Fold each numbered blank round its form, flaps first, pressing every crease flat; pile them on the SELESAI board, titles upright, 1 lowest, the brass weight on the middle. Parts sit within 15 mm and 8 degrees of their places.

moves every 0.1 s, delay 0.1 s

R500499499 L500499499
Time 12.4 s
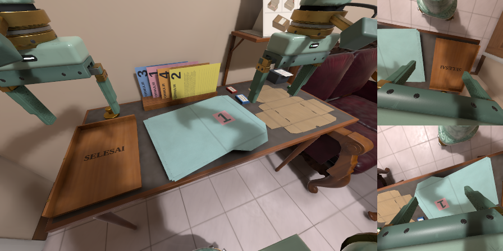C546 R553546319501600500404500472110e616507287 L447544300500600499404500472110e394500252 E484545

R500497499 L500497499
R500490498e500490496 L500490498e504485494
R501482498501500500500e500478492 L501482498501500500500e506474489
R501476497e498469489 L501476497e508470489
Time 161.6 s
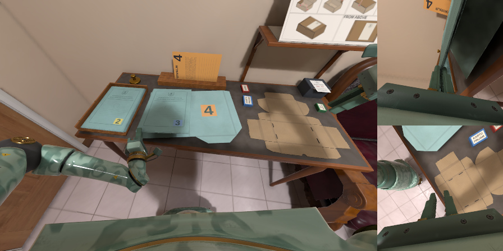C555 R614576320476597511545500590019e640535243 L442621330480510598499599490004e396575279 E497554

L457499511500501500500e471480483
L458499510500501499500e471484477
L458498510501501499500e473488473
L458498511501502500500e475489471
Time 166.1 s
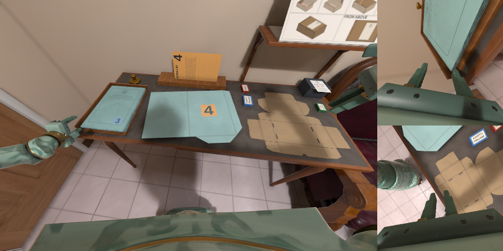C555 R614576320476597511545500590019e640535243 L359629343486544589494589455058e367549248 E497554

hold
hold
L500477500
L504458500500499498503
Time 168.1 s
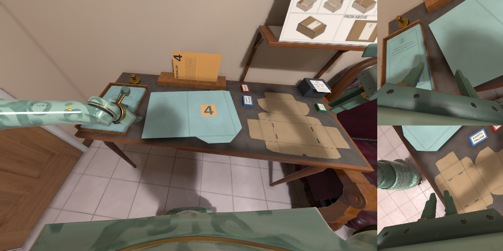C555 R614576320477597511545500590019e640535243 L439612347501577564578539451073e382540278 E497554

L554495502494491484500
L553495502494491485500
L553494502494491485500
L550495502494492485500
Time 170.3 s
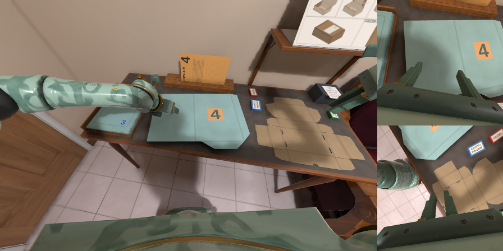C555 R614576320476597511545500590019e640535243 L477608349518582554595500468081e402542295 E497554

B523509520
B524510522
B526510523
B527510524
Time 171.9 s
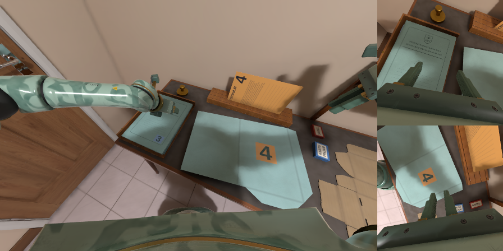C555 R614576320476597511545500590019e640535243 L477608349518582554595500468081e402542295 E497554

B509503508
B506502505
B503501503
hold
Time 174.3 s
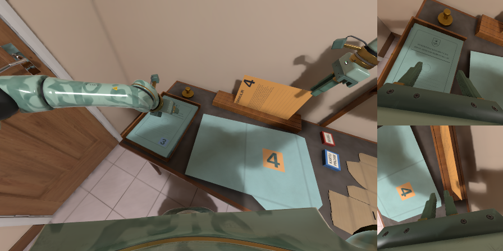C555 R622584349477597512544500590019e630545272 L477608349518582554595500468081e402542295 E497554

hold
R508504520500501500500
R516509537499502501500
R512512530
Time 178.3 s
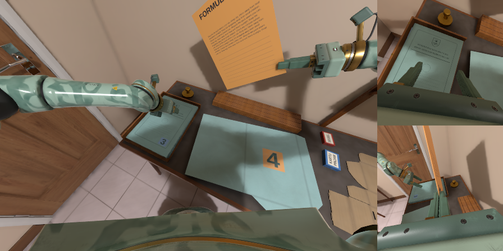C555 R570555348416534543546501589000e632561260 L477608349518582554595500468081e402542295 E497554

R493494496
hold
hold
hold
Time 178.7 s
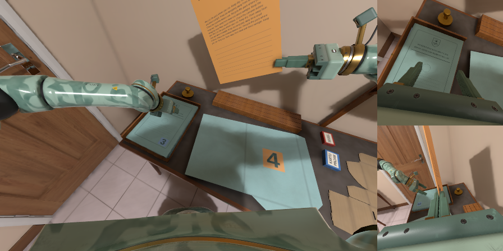C555 R567552346414526544546501589000e632564257 L477608349518582554595500468081e402542295 E497554

B494498494
B483495485
B472491475
B462488466
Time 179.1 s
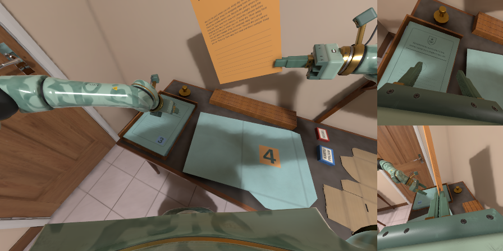C555 R567552346414527544546502589000e631564259 L477609349518582554595500468081e401542294 E497554

R501499497501500501500 B454486458
B449485453
B446485451
B446485451
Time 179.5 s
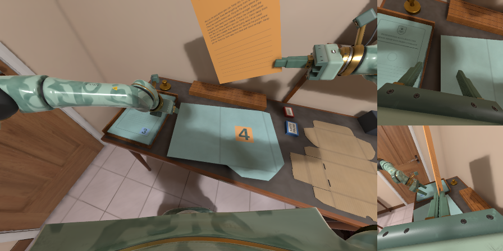C555 R567552346414526544546501589000e630565262 L477608349518582554595500468081e399542295 E497554

B448485453
R499499500 B454486458
B462488465
B471491473
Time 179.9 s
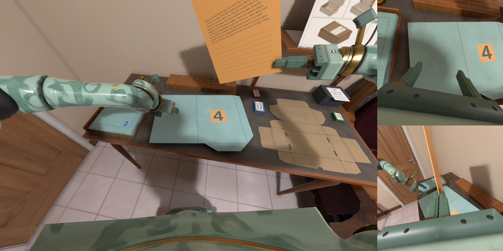C555 R567552346414525544546501589000e630565261 L476608350518582554595500468081e400542296 E497554

B482494483
hold
hold
hold
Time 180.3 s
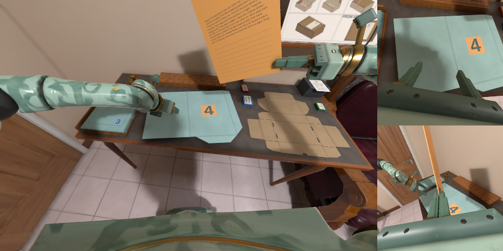C555 R567552346414526544546501589000e632565257 L477608350518582554595500468081e402542295 E497554

hold
hold
hold
hold
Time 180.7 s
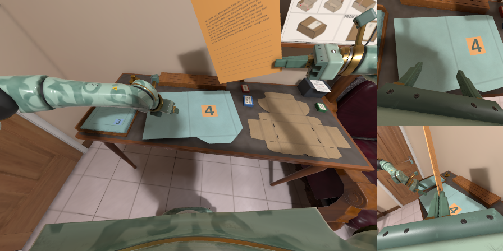C555 R567552346414526544546501589000e632565257 L477608350518582554595500468081e402542295 E497554

hold
hold
R497516499490501504500
R493534500480502508500
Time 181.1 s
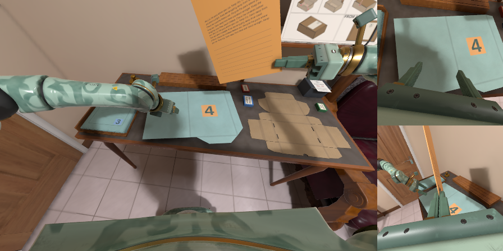C555 R567553346414526544546503589000e632565257 L477608349518582554595500468081e402542295 E497554

R492540501477502510500
R492539501477502510500
R492539500477503509500
R492538500477503509500
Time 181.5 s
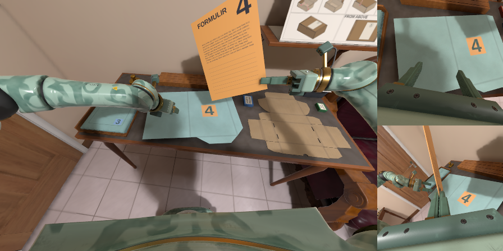C555 R563571346411528537546540579000e630570257 L477608349518582554595500468081e402542295 E497554

R492538500477502510500
R492538501477502510500
R493538501477503509500
R493538500477503509500
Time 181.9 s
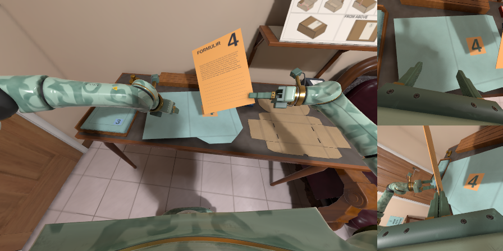C555 R560588347409527530540572557000e625576259 L477608349518582554595500468081e402542295 E497554

R492538500477502509500
R492538501477502509500
R492537501477503509500
R493537501478503509500
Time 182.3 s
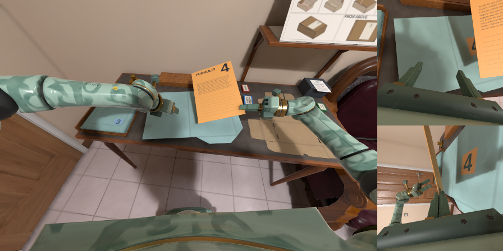C555 R556605347406524524530592525000e620582262 L477608349518582554595500468081e402542295 E497554

R495536500484501508500
R497535500490501507500
R499534501495501506500
R501531500498500505500 L503501501
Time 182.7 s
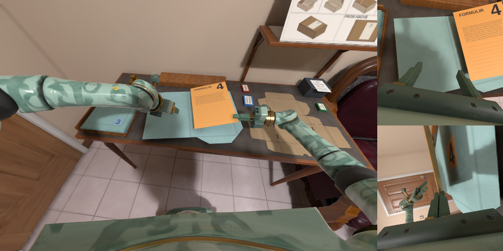C555 R554622347404518521519598503000e612589266 L477608349518582554595500468081e402542295 E497554

R501522500500500503500 L517508511
R501513500500500501511 L532515521
R500507500500500500500 L540518525
R500502500501500500511 L541518526
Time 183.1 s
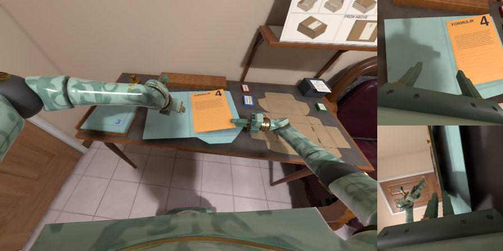C555 R555631347403514521515599502012e605592270 L486613356518582554595500468081e410545298 E497554

R500499499 L541518526
R500499499499501498500 L541518526
R500501500496503490500 L541518526
R500502501493504483500 L539518524502501499500
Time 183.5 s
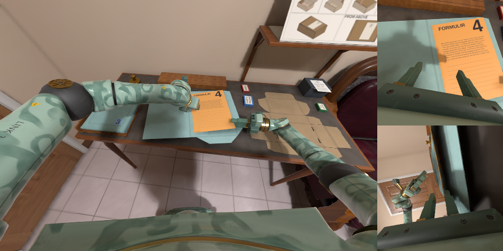C555 R554631347404518522518598501022e606592270 L504622368518582554595500468081e432552303 E497554

R499502501492505480500 L533518516507503497500
R499502501492506479500 L526518507512505495500
R500502500492506479500e515485499 L515517502509505496500
R502501500492505480500 L505516500
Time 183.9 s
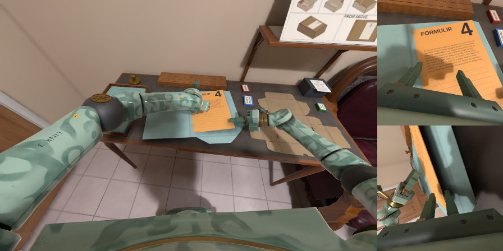C555 R554632348416548525547587487022e614586266 L517630374524576561593500463081e448561302 E497554

R508500501495503488500 L501513499
R514499500 L500511499501500500500
R517498494 L500508499
R518497486500500500491 L499505500
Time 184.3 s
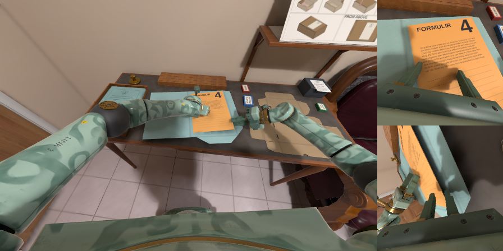C555 R558633348425562525558579481022e618581267 L517636374525574562593500462081e451565300 E497554

R518499473 L500506500
R516502462500499500496 L500507499
R511504465500496500500 L500507499
R505505475500492499500 L500507499
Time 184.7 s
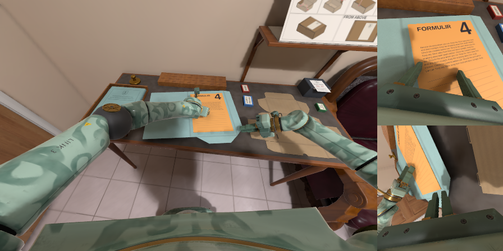C555 R566633336425562524559578482008e625577258 L517637375525574563592501462081e452566300 E497554

R498505483501487498500
R495505488501484498500
R494505490501484498500
R493506491501484497492
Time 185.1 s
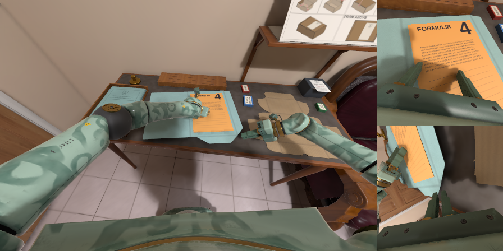C555 R565635328424564510564577495008e627576256 L517637375525573563592501462081e452566300 E497554

R494506491501484497500
R495505491500485497500
R497502495500490498500
R499500499
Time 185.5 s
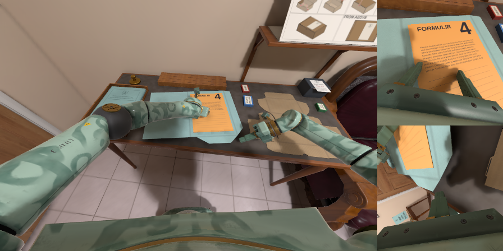C555 R563637324426567494566574511000e624576262 L517637375525573563592501462081e452566300 E497554

hold
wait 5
R500501502
hold
R500501501
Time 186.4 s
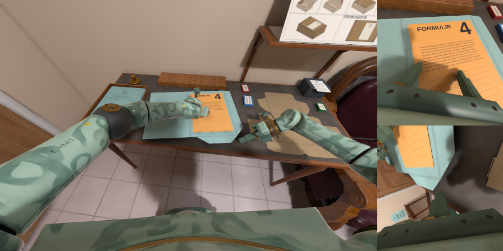C555 R563637324426567493566574512000e624576263 L517637375525573563592501462081e452566300 E497554

hold
hold
R495510501 L500506499
R489519501 L500504499
R482514500
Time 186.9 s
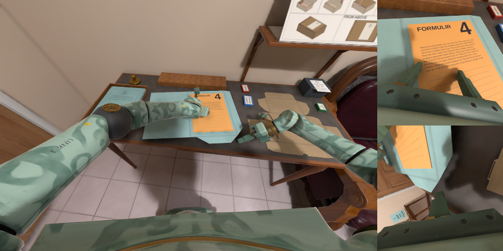C555 R561640324426567493566574512000e623578263 L517637375525574563592501462081e452566299 E497554

R480504499
R486498499
R495494500
R497489503
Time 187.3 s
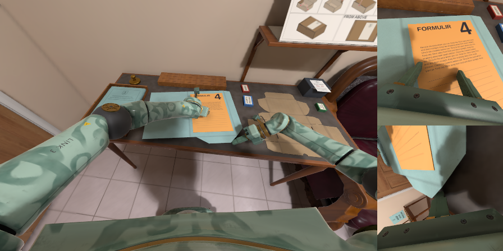C555 R555642323426567493566574512000e620581264 L517637375525574563592501462081e452566300 E497554

R497485506
R495483511
R492485514
R487490513
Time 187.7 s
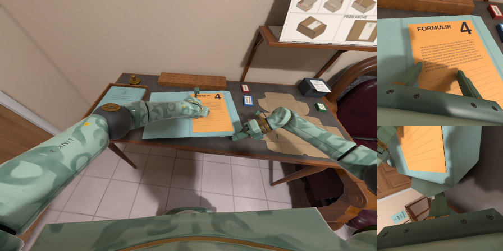C555 R554636327426567493566574512000e621579265 L517637375525574563592501462081e452566300 E497554

R484495512
R488499512
R495503511
R499509507
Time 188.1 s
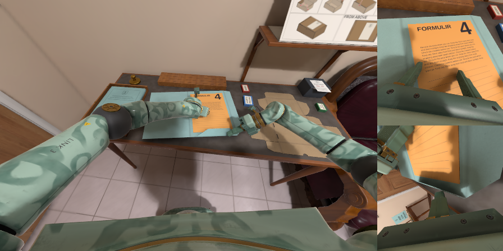C555 R549634332426567493566574512000e617580270 L517637375525574563592501462081e452566299 E497554

R500514503
R500515500
R500515500
R500515500
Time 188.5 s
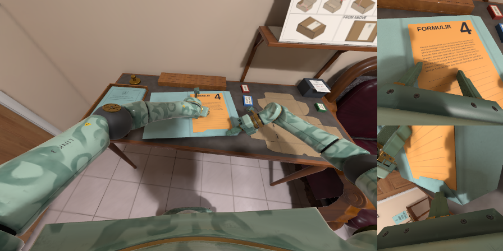C555 R549637334425566493565575512000e615582273 L517637375525574563592501462081e452567300 E497554

R500515500499501498500
hold
hold
hold
hold
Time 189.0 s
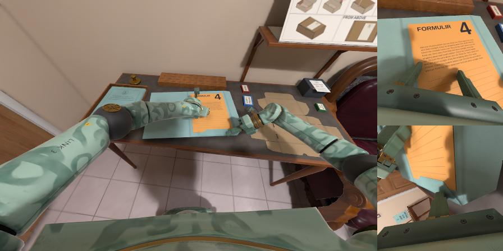C555 R549637334424565493564576512000e615582273 L517637375525574563592501462081e452567300 E497554

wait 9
R500498500 L501505500
R504485500500502497500 L501506500
R521485505499510499500
R541495511499518499500
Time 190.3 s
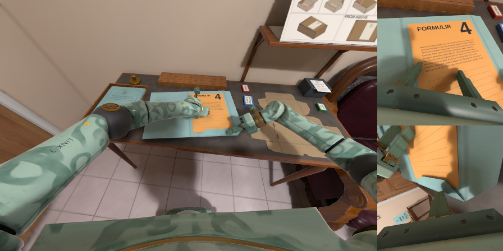C555 R550633333425567495566575509000e617580271 L517637374525574563592501462081e452566300 E497554

R550503515499514500500
R549506516
R538510512
R525516507
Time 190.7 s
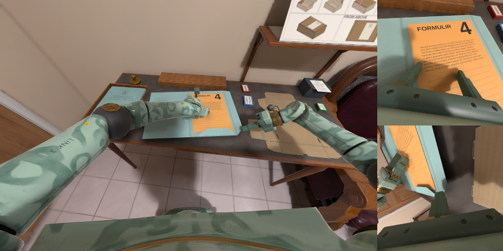C555 R571634340426567507567575498000e622577267 L517637375525574563593501462081e452566300 E497554

R511520503
R500519501
R488513500
R481505500
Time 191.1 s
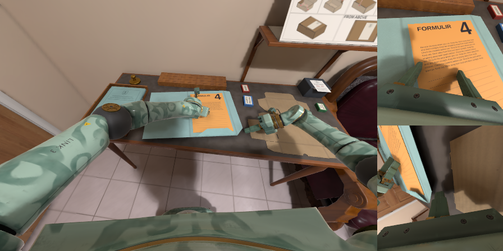C555 R574642340426567506567575498000e618579270 L517637375525574563593501462081e452566300 E497554

R485498500
R494494500
R496490500
R494486501
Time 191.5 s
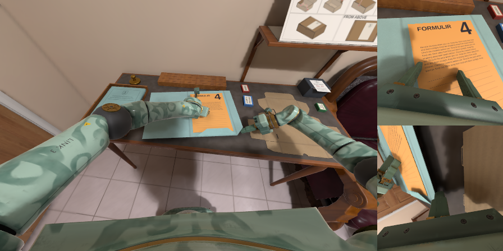C555 R569641340426567506567574498000e618580270 L517637375525574563593501462081e452566300 E497554

R489485503
R486486508
R486490518
R486495526
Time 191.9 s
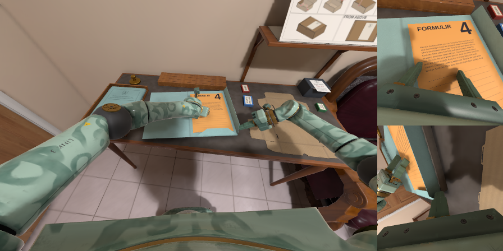C555 R565635343426567506567574498000e619578270 L517637375525574563593501462081e452566300 E497554

R485500519
R486504506
R492510500
R497515500
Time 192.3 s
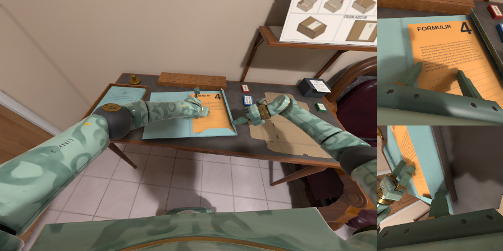C555 R559635349426567506567574498000e613579277 L517637375525574563593501462081e452566300 E497554

R500518500
R501517500
R501517500
L501506500
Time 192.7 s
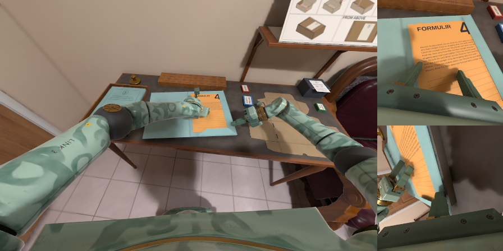C555 R558637349424565507565576499000e611581278 L517637375525573563593501462081e453567300 E497554

hold
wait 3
R501516500 L500504500
L500493500
L498483497499500499485
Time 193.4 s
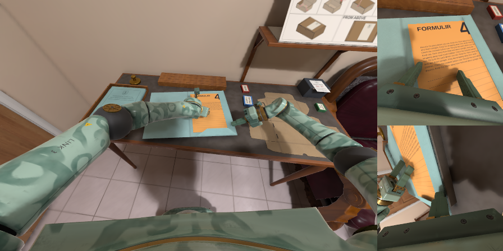C555 R558637349424565506565576499000e611581278 L517637375525573563592501462081e452567300 E497554

L488485486502499499500
L477496472504499498484
L472501465505499497500e450506496
L471502464506499497487
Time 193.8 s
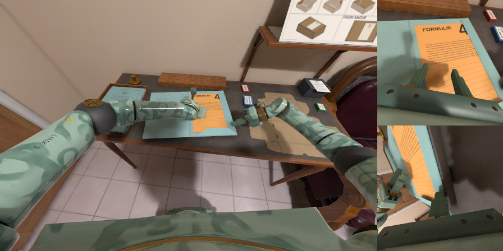C555 R558637349424564506565576499000e611581278 L512632368526571565593501463053e439565301 E497554

L471502464506498498500
L471502464506498498486
L471502464506499497500
L471502464506499497487
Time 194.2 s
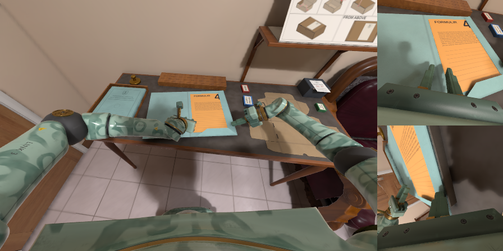C555 R558637349424565506565576499000e611581278 L499632351527564572594501465026e419570296 E497554

L471502465506499498500
L471503464506499498487
L470503464507498498500
L472502467506498498500e473509473
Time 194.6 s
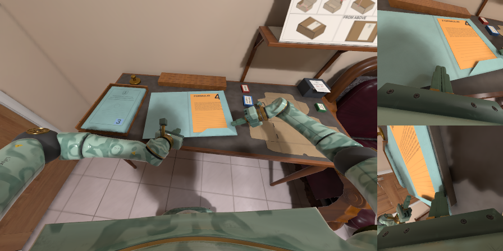C555 R558637349424565506565576499000e611581278 L486632334528556578594500466000e404576285 E497554

L484502480504499498500e484503484
L495502494e495501495
Le499501499
hold
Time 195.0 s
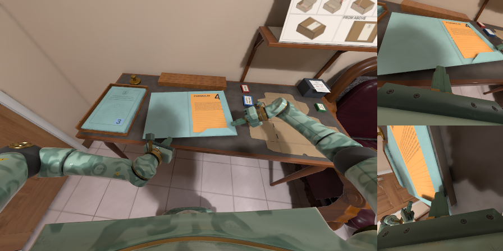C555 R558637349424565506565576499000e611581278 L479632324529549582594500467000e396578278 E497554

L501504501
L500521502499500501500
L499535505
L499527514
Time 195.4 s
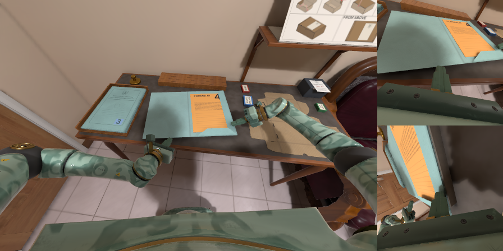C555 R558637349424565506565576499000e611581278 L479636324528550582594500467000e397580277 E497554

L499510522
L500496518
L501485509
L505473505e496486508
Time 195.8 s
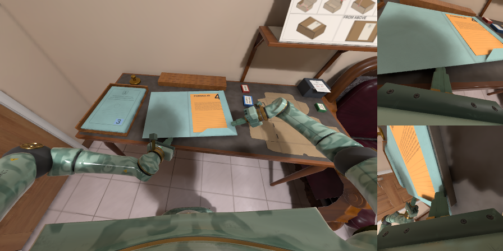C555 R558637349424565506565576499000e611581278 L478641330528550582594500467000e399580278 E497554

L511464505
L521461504
L531464504
L539472504
